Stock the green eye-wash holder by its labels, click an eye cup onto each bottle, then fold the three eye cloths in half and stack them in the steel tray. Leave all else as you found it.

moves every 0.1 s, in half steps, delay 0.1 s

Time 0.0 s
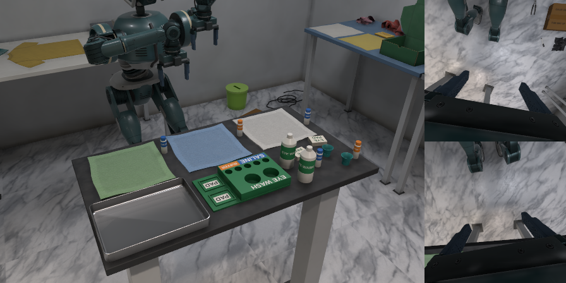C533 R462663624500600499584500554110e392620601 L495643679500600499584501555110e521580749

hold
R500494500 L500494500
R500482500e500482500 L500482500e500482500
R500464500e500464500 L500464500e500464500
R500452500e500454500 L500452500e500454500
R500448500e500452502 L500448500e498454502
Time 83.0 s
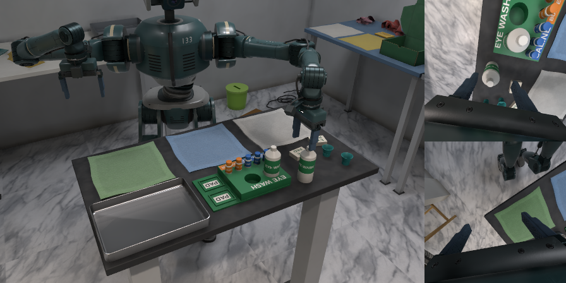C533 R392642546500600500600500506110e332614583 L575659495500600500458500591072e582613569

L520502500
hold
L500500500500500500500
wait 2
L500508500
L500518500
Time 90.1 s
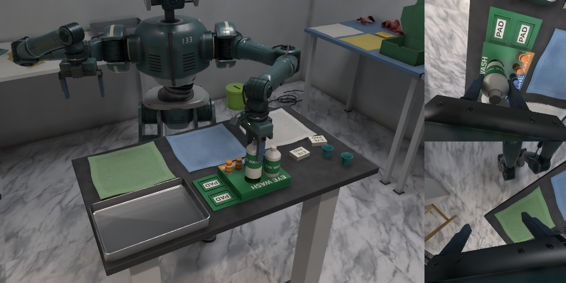C533 R392642546500600500600500506110e332614583 L534664485499600500458500591049e566613553

hold
L500498500
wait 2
L498500500
L498504500
L498508502
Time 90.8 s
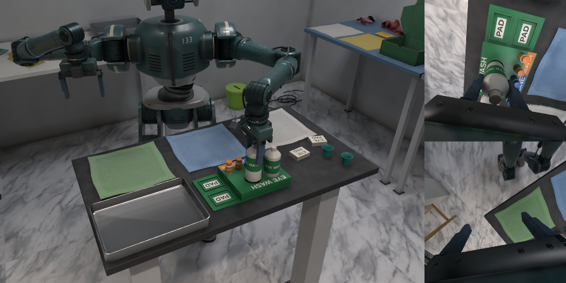C533 R392642546500600500600500506110e332614583 L533667485499600500458500591049e566615553

L500510502
L500508500
L500508500
L500508500
L500510500
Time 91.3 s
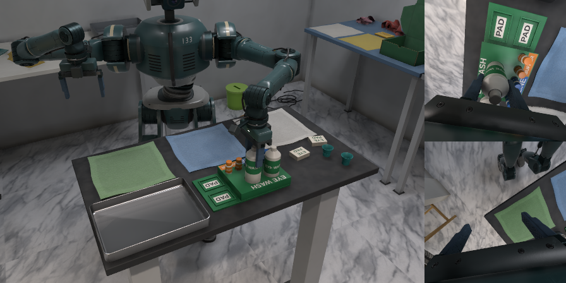C533 R392642546500600500600500506110e332614583 L533669485499600500458500591049e566616553

L500508500
L500508500
L500508500
L500508500
L500508500
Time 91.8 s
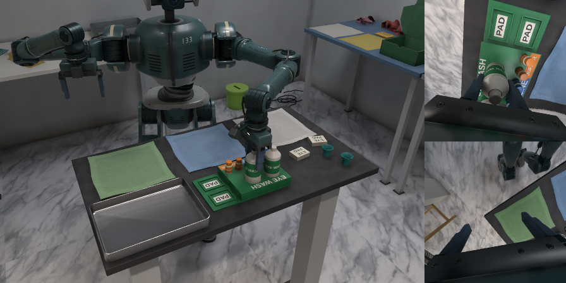C533 R392642546500600500600500506110e332614583 L533672485499600500458500591049e566617553

L498508502
L498510502
L500510500
L500508500
L500508500
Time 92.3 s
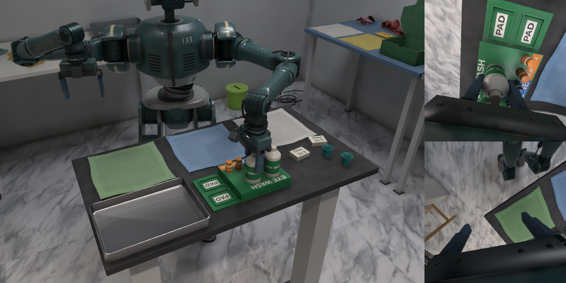C533 R392642546500600500600500506110e332614583 L533675485499600500458500591049e566618553

L500500500
hold
hold
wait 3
L500500500500500500517
hold
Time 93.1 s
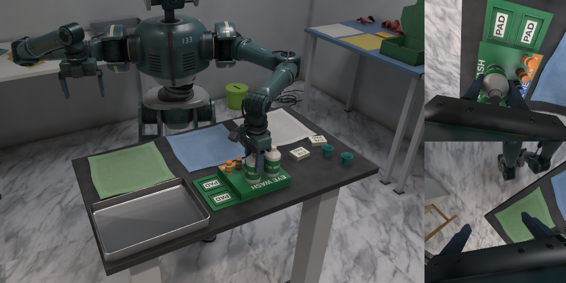C533 R392642546500600500600500506110e332614583 L533675485499600500458500591049e566618553

hold
hold
hold
hold
L500484500
L500466500
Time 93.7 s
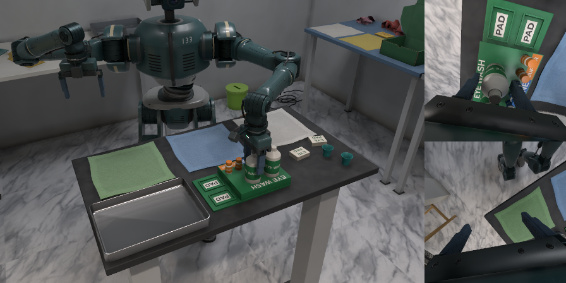C533 R392642546500600500600500506110e332614583 L533675485499600500458500591066e566618553

L500444500
L502432502
L507434515500500498500
L515446533
L525472552
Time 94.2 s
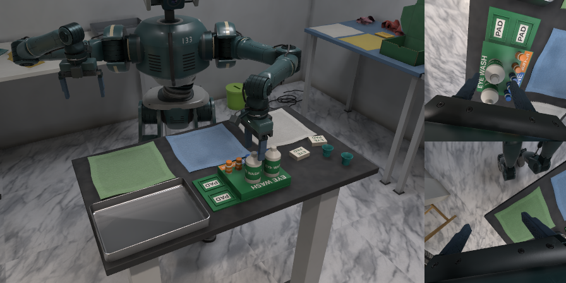C533 R392642546500600500600500506110e332614583 L534661487500600500458500591066e567612554

L532496563
L535506567
L535508567500500500494
L538512565502498500500
L546514560502496502500
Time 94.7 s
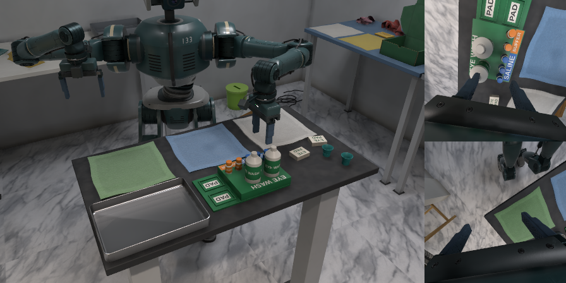C533 R392642546500600500600500506110e332614583 L542658503500600499458501591066e580612567

L553520549502494502500
L558524541502494500500
L562526536500492500500
L562526534500492500500
L564528534502492500500
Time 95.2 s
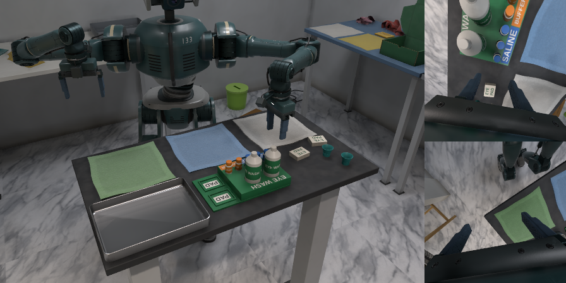C533 R392642546500600500600500506110e332614583 L556663516500600499453501588060e591616583

L561530532502492500500
L557534531500492500500
L555542529
L549552525500498500500
L542556520
